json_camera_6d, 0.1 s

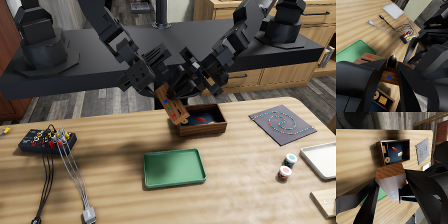R -12 -57 590, 55 58 60, 80 -58 -18, 43. L 13 -46 561, -75 62 24, -47 -75 46, 21. Camera 507, 1 -76 -65
{"right": {"position": [-0.012, -0.057, 0.590], "rotation": [-0.245, -0.573, 0.782, 0.796, -0.579, -0.175], "gripper": 0.043}, "left": {"position": [0.013, -0.046, 0.561], "rotation": [-0.467, -0.225, -0.855, -0.475, -0.752, 0.458], "gripper": 0.021}}

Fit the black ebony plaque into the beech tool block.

{"right": {"position": [-0.012, -0.058, 0.591], "rotation": [-0.245, -0.573, 0.782, 0.796, -0.579, -0.175], "gripper": 0.033}, "left": {"position": [0.014, -0.047, 0.560], "rotation": [-0.466, -0.226, -0.856, -0.476, -0.752, 0.457], "gripper": 0.021}}
